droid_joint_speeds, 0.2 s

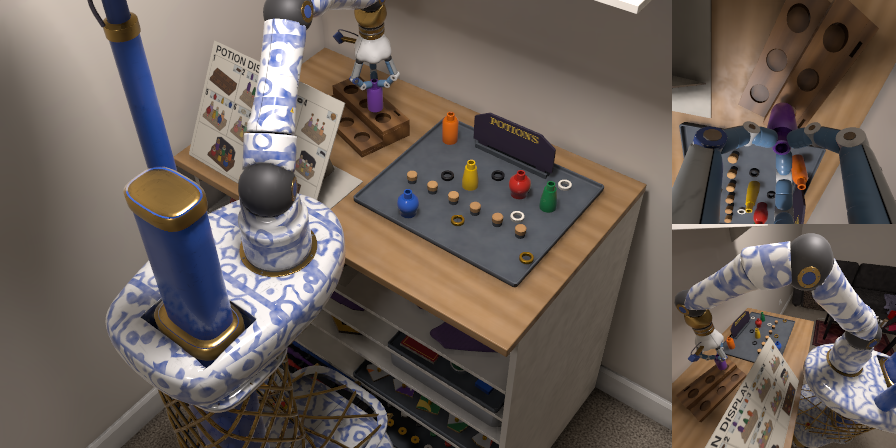R joints -31 43 -22 78 17 60 24, 590 169 156, 3 1 -100, 95 -30 2, 13, tips 0 -16 132, 11 6 132, -13 7 132. Torso joints 587. Base. Camera -718 -935 1409, 50 49 -71, 65 -76 -7

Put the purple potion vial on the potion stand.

[-0.14, 0.50, 0.06, -0.95, 0.01, 0.42, 0.43, 1.00, 0.000, 0.000, 0.000, 0.000, 0.000, 0.000, 0.000, 0.000, 0.000, 0.000, 0.000, 0.000, 0.00]
